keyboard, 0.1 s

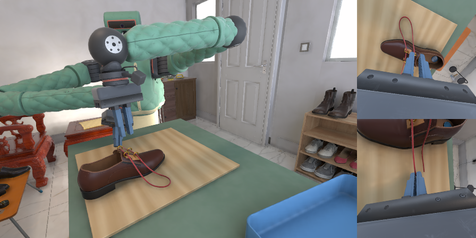R -240 287 593, 7 78 -62, -67 -42 -61, 3. L -149 174 436, 7 99 -8, -74 0 -68, 12. Base. Camera 344, -2 32 95, 100 5 0

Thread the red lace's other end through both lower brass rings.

R> a7 f4 w9 z3 L> a5 r12 s3 k1 l1
